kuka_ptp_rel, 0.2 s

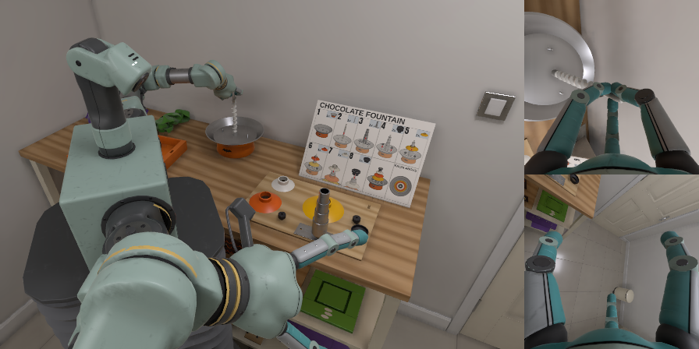R joints 95 116 -36 135 -88 92 -126, 258 -404 446, 80 19 -57, 46 -81 36, 142, tips 0 -82 147, 71 41 147, -71 41 147. L joints 105 93 -98 122 75 -111 -36, 408 639 266, 42 69 -59, -7 68 73, 7, tips 0 6 147, 6 -5 148, -19 -9 146. Torso joints 412. Camera 103 -636 820, 26 76 -59, 95 -32 0

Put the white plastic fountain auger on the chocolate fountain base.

R: PTP_REL {A1 0.07, A2 0.08, A3 -0.05, A4 -0.02, A5 0.06, A6 0.01, A7 -0.09}
L: PTP_REL {A1 0.02, A2 0.04, A3 0.03, A4 0.09, A5 0.04, A6 -0.07, A7 0.04}
L: GRIP(11.3)
L: SET_thumb({thumb_x 0.0, thumb_y 3.0, thumb_z 0.3})
L: SET_index({index_x 2.0, index_y -2.6, index_z 0.4})
L: SET_middle({middle_x -2.4, middle_y -2.0, middle_z 0.2})
